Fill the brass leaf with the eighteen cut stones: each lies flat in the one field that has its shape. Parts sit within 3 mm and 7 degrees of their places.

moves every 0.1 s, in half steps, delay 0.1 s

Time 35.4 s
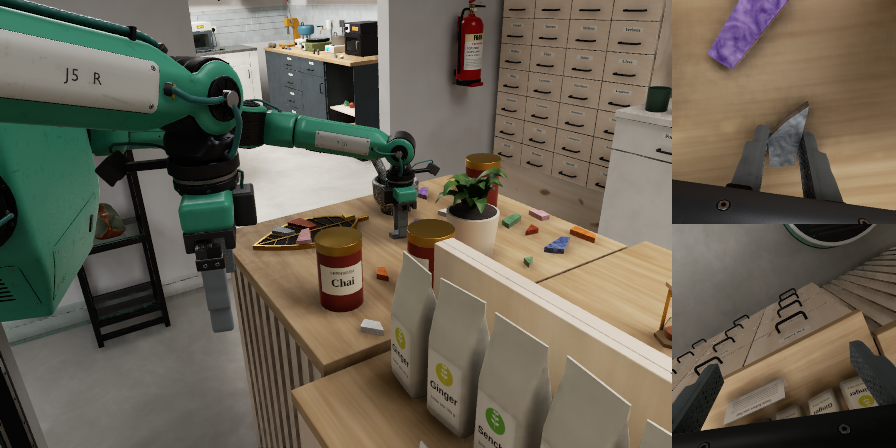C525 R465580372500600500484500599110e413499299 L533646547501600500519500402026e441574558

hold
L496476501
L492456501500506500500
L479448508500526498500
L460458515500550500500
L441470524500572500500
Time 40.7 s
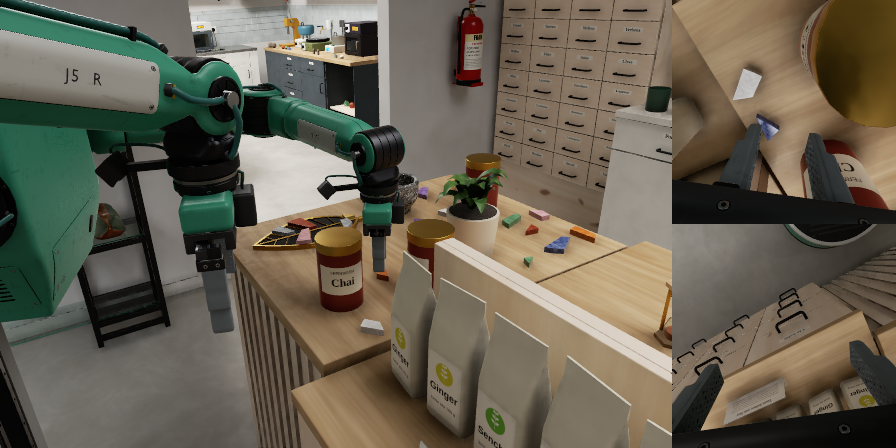C525 R465580371500600500484500599110e413499299 L512623456501600500523500597038e456564532

L477566447500528500500
L488574478500512500500
L496568499
L496550503
L498526502
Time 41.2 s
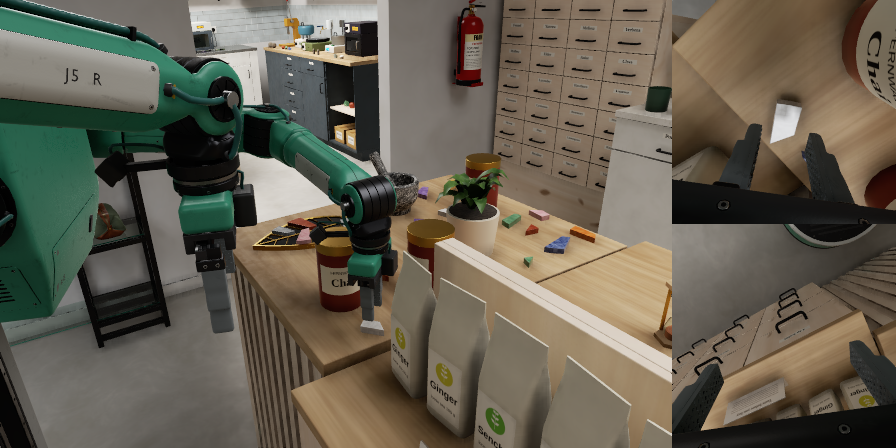C525 R465580372500600500484500599110e413499299 L509640449501600500535500594038e457572526

hold
hold
hold
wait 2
L497498505
L497498507
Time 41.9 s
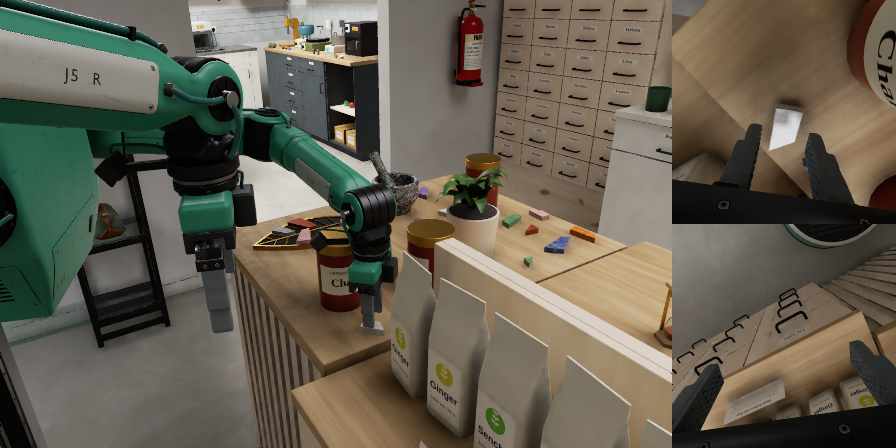C525 R465580371500600500484500599110e413499299 L509641449501600500535500594038e457573526

hold
hold
hold
L496512501
L496524501
L496524501
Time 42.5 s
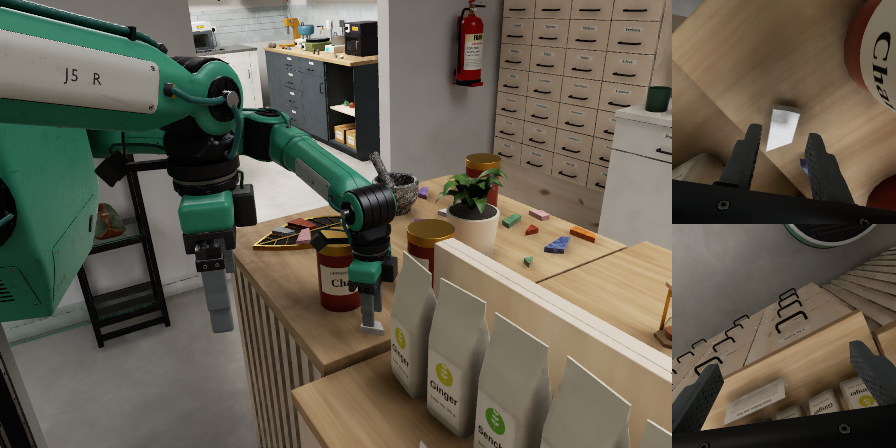C525 R465580371500600500484500599110e413499299 L509643449501600500535500594038e457574526

L498510502
L498502502
L496500503
L496500501500500500461
hold
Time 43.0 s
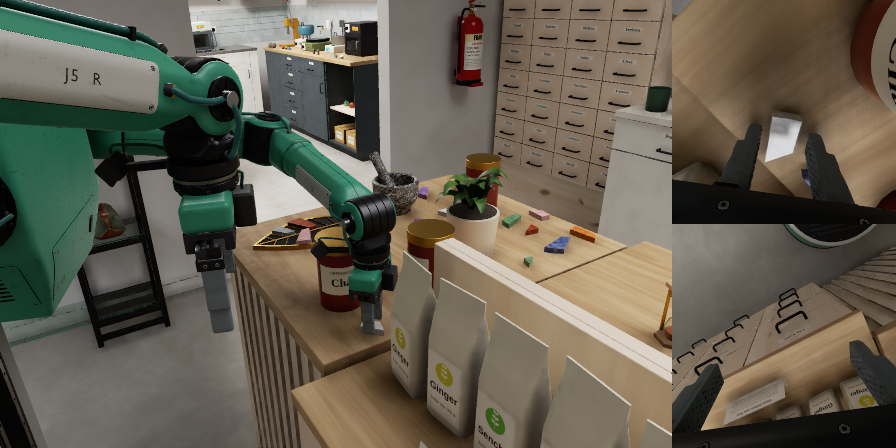C525 R465580371500600500484500599110e413499299 L509646449501600500535500594038e457575526

hold
hold
hold
hold
L498472502
L498442502
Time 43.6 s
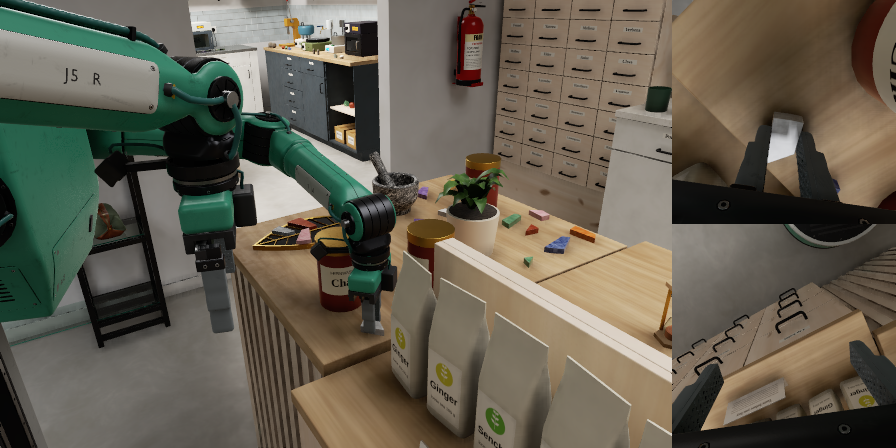C525 R465580371500600500484500599110e413499299 L509644449501600500535500594023e457574526

L498406502
L498382500
L498370500
L496370503500498500500
L487392518500490500500
